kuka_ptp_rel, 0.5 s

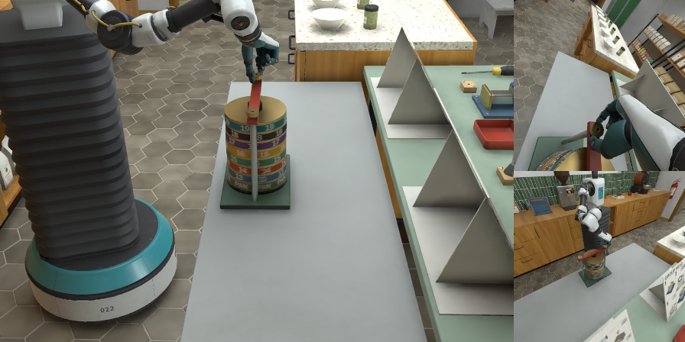R joints 45 47 66 69 -97 -56, 512 -508 268, -1 -1 -100, 69 73 -1, 14, tips 15 27 124, 16 67 126, 6 43 74, -10 40 66, -21 39 60. Torso joints 400. Base. Camera 168 -1889 878, 20 82 -54, 97 -25 -2

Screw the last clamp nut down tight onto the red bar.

PTP_REL {A1 -16.93, A2 6.33, A3 21.40, A4 -2.25, A5 17.35, A6 36.65}
GRIP(0.0)
SET_thumb({thumb_x 2.7, thumb_y 29.6, thumb_z -11.8})
SET_index({index_x 4.4, index_y -28.2, index_z -12.8})
SET_middle({middle_x 0.1, middle_y 0.0, middle_z -4.4})
SET_ring({ring_x 0.0, ring_y -0.1, ring_z -4.4})
SET_little({little_x 0.9, little_y 1.0, little_z -4.2})
